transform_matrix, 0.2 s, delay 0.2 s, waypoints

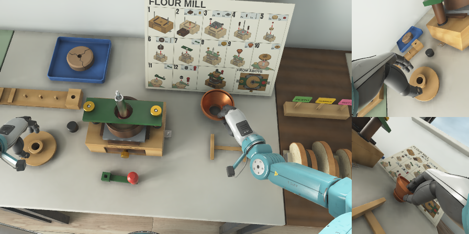R 525 -258 49, 53 25 -81, 73 34 58, 2, tips 15 36 125, 24 53 126, 7 53 126. L 401 301 67, 0 0 -100, -100 1 0, 59, tips 15 -9 124, 24 -84 125, 7 -84 126. Base. Camera 119 -123 918, 42 1 -91, 6 -100 2
right matrix: -0.423 0.735 0.531 0.525 0.906 0.344 0.245 -0.258 -0.002 0.584 -0.811 0.049; gripper: 0.002; thumb: 0.015 0.036 0.125; index: 0.024 0.053 0.126; middle: 0.007 0.053 0.126
left matrix: -0.008 -1.000 0.002 0.401 -1.000 0.008 -0.005 0.301 0.005 -0.003 -1.000 0.067; gripper: 0.059; thumb: 0.015 -0.009 0.124; index: 0.024 -0.084 0.125; middle: 0.007 -0.084 0.126
base: 0.000 0.000 0.000

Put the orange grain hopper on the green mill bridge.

right matrix: -0.415 0.738 0.531 0.525 0.910 0.338 0.241 -0.258 -0.002 0.583 -0.812 0.059; gripper: 0.000; thumb: 0.020 0.072 0.105; index: 0.018 0.033 0.116; middle: 0.005 0.037 0.115
left matrix: -0.008 -1.000 0.002 0.401 -1.000 0.008 -0.005 0.302 0.005 -0.002 -1.000 0.067; gripper: 0.060
